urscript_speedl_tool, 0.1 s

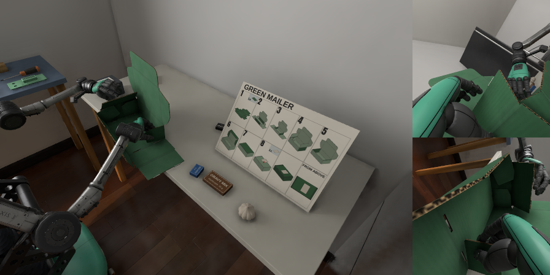R -235 639 727, 49 74 46, -68 0 73, 0, tips 15 41 123, 21 54 125, 2 50 125, -13 49 121, -28 48 109. L -409 561 897, 83 47 -29, -33 84 43, 87, tips 15 3 126, 21 -97 127, 4 -101 126, -13 -97 122, -28 -98 106. Base. Camera 1477, 1 66 75, 100 -1 0

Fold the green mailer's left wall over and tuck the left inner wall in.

speedl(in_tool([0.000, 0.000, 0.000, 0.00, 0.00, 0.00]), a=5) # right
rq_move(255) # right
set_thumb([0.000, 0.000, 0.000]) # right
set_index([0.000, 0.000, 0.000]) # right
set_middle([0.000, 0.000, 0.000]) # right
set_ring([0.000, 0.000, 0.000]) # right
set_little([0.000, 0.000, 0.000]) # right
speedl(in_tool([-0.001, 0.016, 0.001, 0.00, 0.00, 0.00]), a=5) # left
rq_move(33) # left
set_thumb([0.000, 0.000, 0.000]) # left
set_index([0.000, 0.000, 0.000]) # left
set_middle([0.000, 0.000, 0.000]) # left
set_ring([0.000, 0.000, 0.000]) # left
set_little([0.000, 0.000, 0.000]) # left
set_base([0.000, 0.000, 0.00])
